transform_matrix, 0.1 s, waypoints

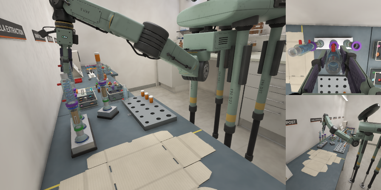R 812 -101 1111, 20 0 -98, 2 -100 0, 33. Base. Camera 758 586 1200, -34 -87 -36, -91 40 -8
matrix: 0.980 0.023 0.196 0.812 0.023 -1.000 0.001 -0.101 0.196 0.004 -0.981 1.111; gripper: 0.033
base: 0.000 0.000 0.000

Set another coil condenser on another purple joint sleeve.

matrix: 0.978 0.022 0.206 0.823 0.022 -1.000 0.002 -0.103 0.206 0.003 -0.978 1.090; gripper: 0.029
